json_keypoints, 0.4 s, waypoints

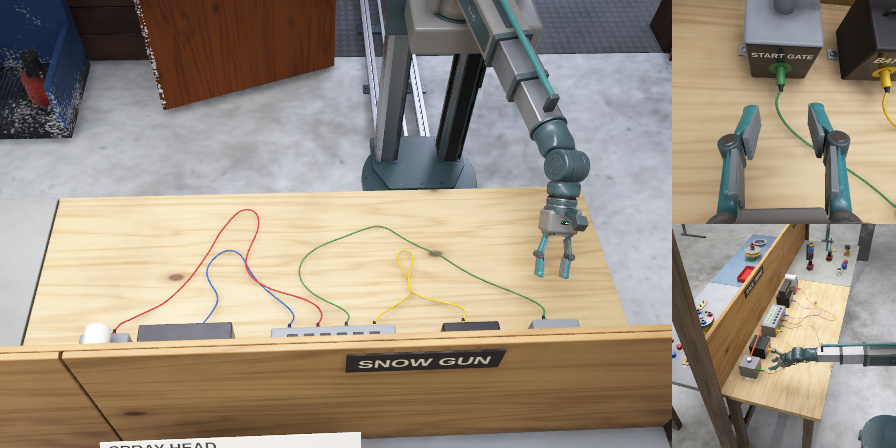R 851 98 130, 70 -11 -70, 0 -99 15, 45. Base. Camera 1583 -430 1328, -59 4 -81, 5 100 2
{"arm": {"points": [767.0, 111.6, 213.8, 851.5, 130.7, 124.5, 851.4, 66.3, 134.5]}, "base": [0.0, 0.0, 0.000]}

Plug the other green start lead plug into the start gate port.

{"arm": {"points": [718.7, 107.9, 254.1, 803.5, 156.4, 163.4, 803.3, 41.1, 175.7]}}
